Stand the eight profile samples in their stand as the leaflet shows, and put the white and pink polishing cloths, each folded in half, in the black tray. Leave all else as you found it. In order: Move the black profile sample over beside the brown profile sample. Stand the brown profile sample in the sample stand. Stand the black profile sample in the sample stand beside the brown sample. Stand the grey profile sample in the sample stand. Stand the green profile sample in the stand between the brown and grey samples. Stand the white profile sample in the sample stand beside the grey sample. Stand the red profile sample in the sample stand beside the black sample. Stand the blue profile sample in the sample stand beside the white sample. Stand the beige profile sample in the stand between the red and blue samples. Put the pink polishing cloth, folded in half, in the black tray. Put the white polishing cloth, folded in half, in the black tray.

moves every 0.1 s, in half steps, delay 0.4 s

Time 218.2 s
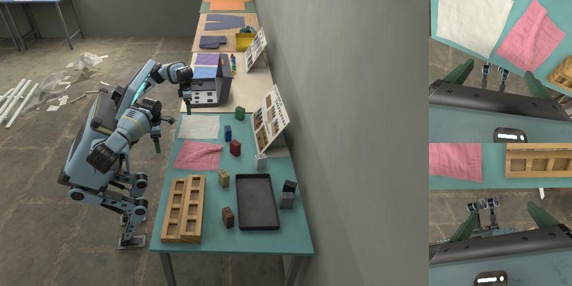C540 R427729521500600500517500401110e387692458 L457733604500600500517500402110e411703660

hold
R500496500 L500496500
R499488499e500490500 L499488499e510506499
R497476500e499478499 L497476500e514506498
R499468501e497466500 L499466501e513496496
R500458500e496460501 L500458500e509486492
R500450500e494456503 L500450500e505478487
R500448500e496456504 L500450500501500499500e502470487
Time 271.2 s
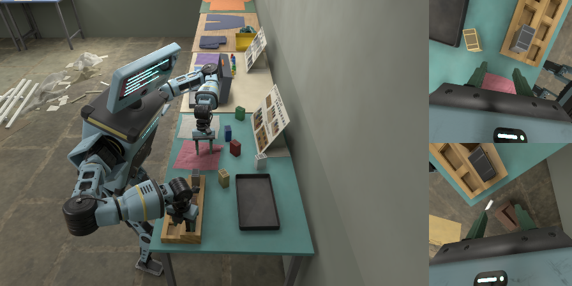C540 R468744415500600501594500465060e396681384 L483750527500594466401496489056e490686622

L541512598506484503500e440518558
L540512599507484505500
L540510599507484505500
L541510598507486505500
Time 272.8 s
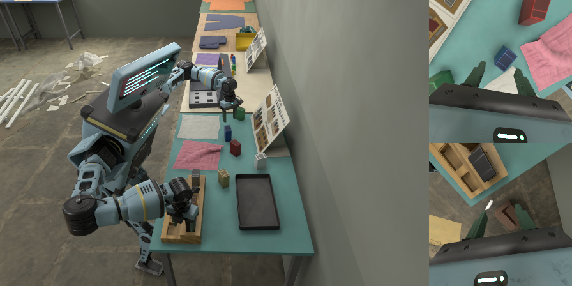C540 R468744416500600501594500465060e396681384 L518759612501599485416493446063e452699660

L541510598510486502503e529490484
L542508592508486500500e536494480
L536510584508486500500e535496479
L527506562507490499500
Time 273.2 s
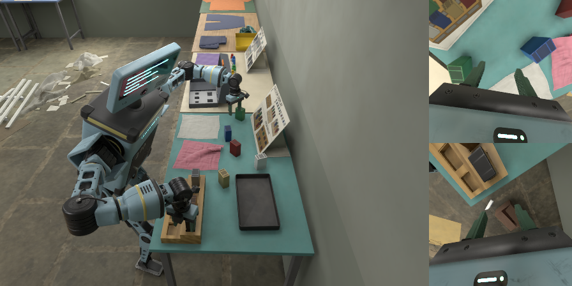C540 R468744416500600501594500465060e396681384 L529762637501600492424495436065e454699659

L518504540504494499500
L509502522
L504500507
L501500499
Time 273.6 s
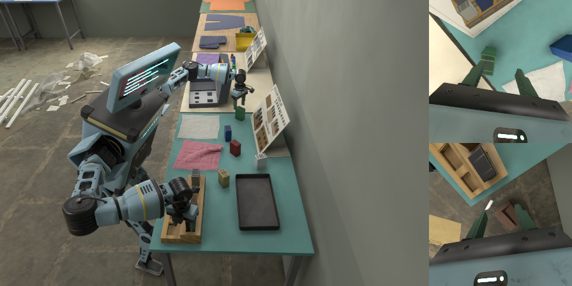C540 R468744416500600501594500465060e396681384 L537764657500600498431498428068e461697656

hold
hold
hold
L500516500501500501491
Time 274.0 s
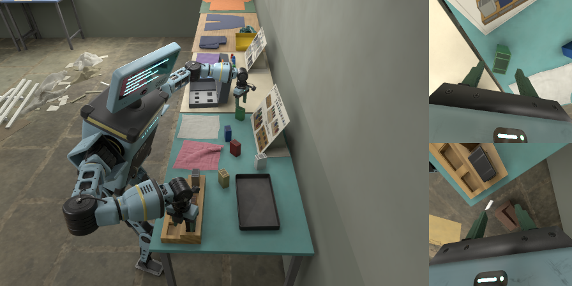C540 R468744416500600501594500465060e396681384 L539765663500600500433500426068e464697654

L499534499
L499550499
L500558500500498500500
L500554500
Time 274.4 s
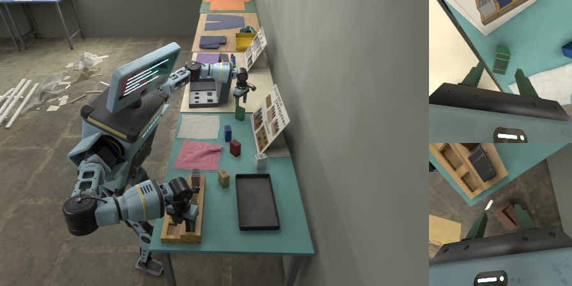C540 R468744416500600501594500465060e396681384 L540765662500600500433500426068e464697654

L500538500
L500520500
hold
hold
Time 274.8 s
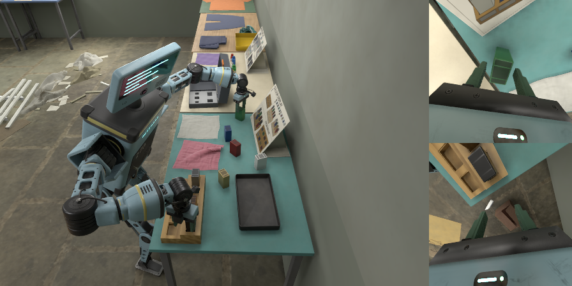C540 R468744416500600501594500465060e396681384 L539776662499600500433500425059e466700652

L500500500500500500460
L500500500500500500460
L500500500500500500460
L500500500500500500460
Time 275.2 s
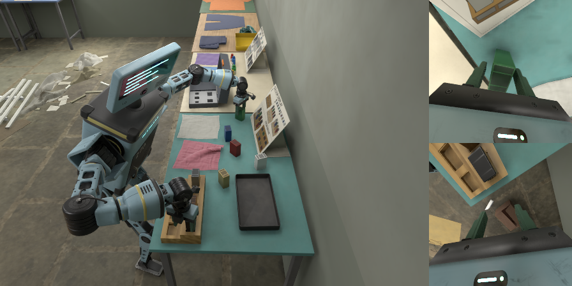C540 R468744416500600501594500465060e396681384 L539780662499600500433500425059e467702651

hold
hold
hold
hold
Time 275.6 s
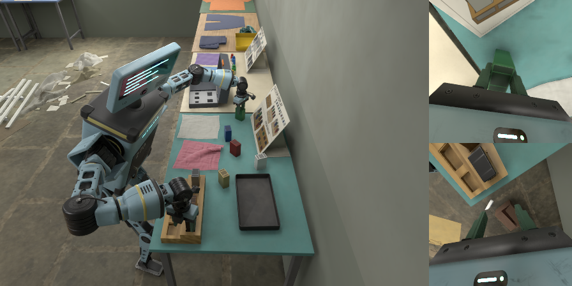C540 R468744416500600501594500465060e396681384 L539780662499600500433500425037e467702651

L500484500
L500464500
L500438500
L499416499e488472511
L500402500
L499396499
L497396494
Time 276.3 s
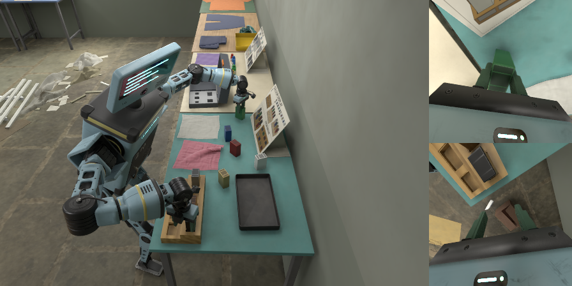C540 R468744416500600501594500465060e396681384 L539777662499600500433500425037e466701652

L495400486500502500500
L483422458500506500500
L473446430500510500500
L467472411500514500500
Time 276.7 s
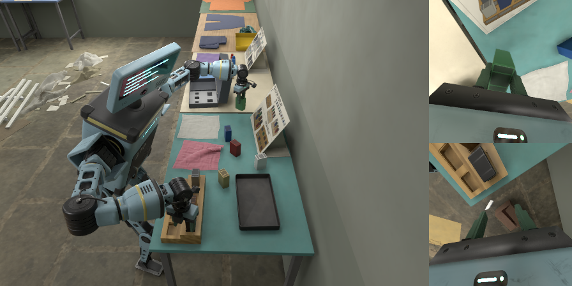C540 R468744416500600501594500465060e396681384 L539756662500600500433500425037e463695654

L464492402499514501500
L461502399499514501500
L461502399499514501500
L462502397499514501500
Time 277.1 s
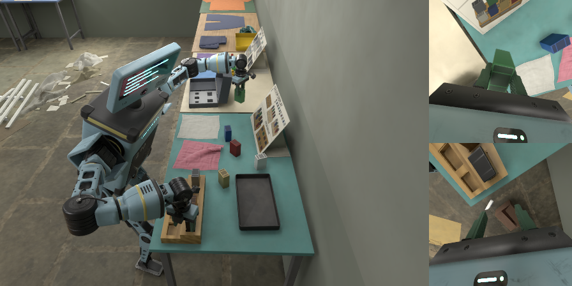C540 R468744416500600501594500465060e396681384 L536739653500600501430501428037e459693656

L462502397499514501500e507490496
Re499494501 L463502398499514501500e512486492
L463502395499516501500e520488489
L462504397499514501500e527490486
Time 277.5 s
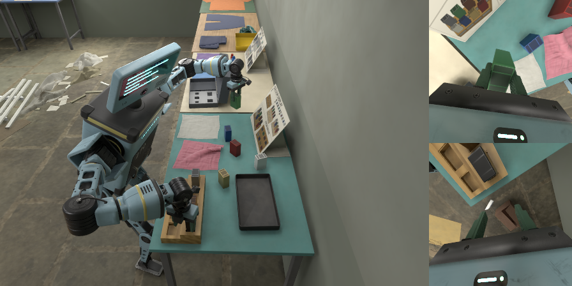C540 R468744416500600501594500465060e396681384 L528737632500600501423501436037e456694658

L463500398499514499500e532484481
L461498399500514500500e536480475
L461500399499514501500e540480466
L461502399499514501500e543476461
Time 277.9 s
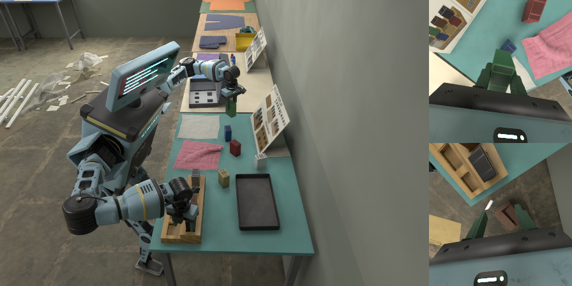C540 R468744416500600501594500465060e396680384 L519738610500600501417501445037e458692657

L464500400500514500500e550474454
L463498401500514500500e553476445
L461498399499514501500e550470443
L461500399499514501500
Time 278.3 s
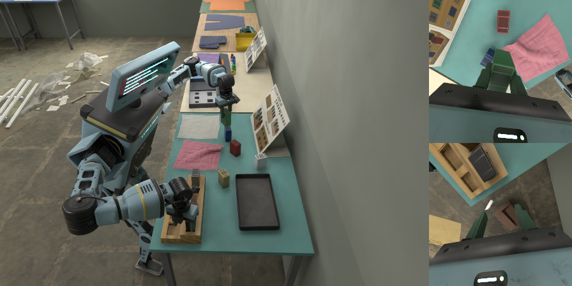C540 R468744416500600501594500465060e396680384 L511738588500600501411501454037e466688651

L464500400499514499500
L464500400499514499500
L461498399500514500500e546478411
L461500399499514501500e539474404
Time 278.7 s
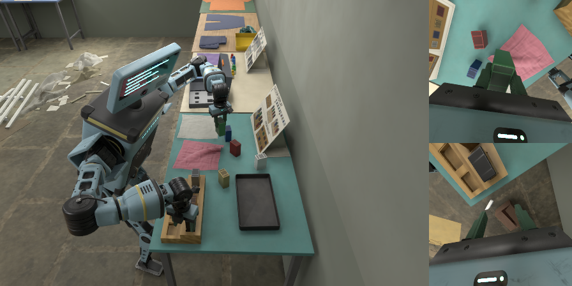C540 R468744416500600501594500465060e396681384 L502738566500600501407500464037e478682639

L463500401499514501500
L463498401500514500500
L463500401500514500500
L463498401499514499500e514490397
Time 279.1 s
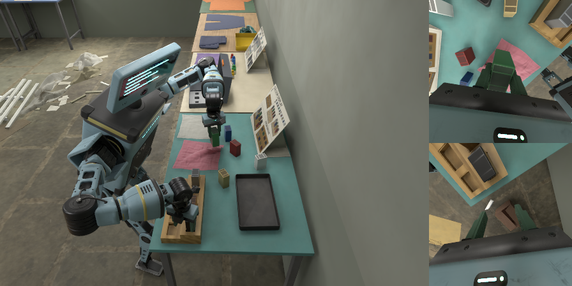C540 R468744416500600500594500465060e396681384 L494738544501600501403501474037e489677621

L463500401499514499500e505488397
L463500401499514499500e498490395
L463498401500514500500e494500396
L463498401499514501500e487502398
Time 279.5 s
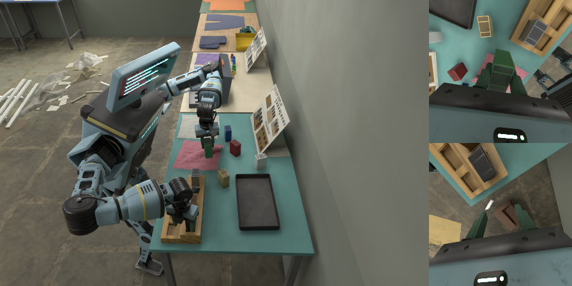C540 R468744416500600500594500465060e396680384 L486738522500600501401501484037e495674598

L464506402499514501500e481506400
L468530415499512499500
L474558434499510499500
L487576463
